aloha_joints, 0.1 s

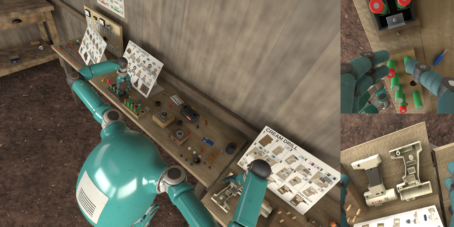R joints 119 138 -60 120 123 -112 -56, 257 -466 223, 0 0 -100, 27 96 0, 126, tips 0 -75 146, 12 74 147, -12 74 147. L joints 114 123 -80 109 -72 92 -5, 379 507 114, 1 0 -100, 95 -31 1, 21, tips 0 20 146, 12 -18 147, -12 -18 147. Torso joints 356. Base. Camera -263 -408 1075, 55 41 -73, 68 -72 11
[1.988, 2.147, -1.398, 1.904, -1.265, 1.597, -0.091, 0.16, 0.000, 0.020, 0.146, 0.012, -0.018, 0.147, -0.012, -0.018, 0.147, 2.072, 2.406, -1.049, 2.103, 2.138, -1.961, -0.976, 1.00, 0.000, -0.075, 0.146, 0.012, 0.074, 0.147, -0.012, 0.074, 0.147, 0.356, 0.000, 0.000, 0.000]

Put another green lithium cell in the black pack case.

[1.980, 2.165, -1.384, 2.021, -1.244, 1.574, -0.100, 0.16, 0.000, 0.020, 0.146, 0.012, -0.019, 0.147, -0.012, -0.019, 0.147, 2.073, 2.406, -1.049, 2.103, 2.139, -1.961, -0.975, 1.00, 0.000, -0.075, 0.146, 0.012, 0.074, 0.147, -0.012, 0.074, 0.147, 0.356, 0.000, 0.000, 0.000]
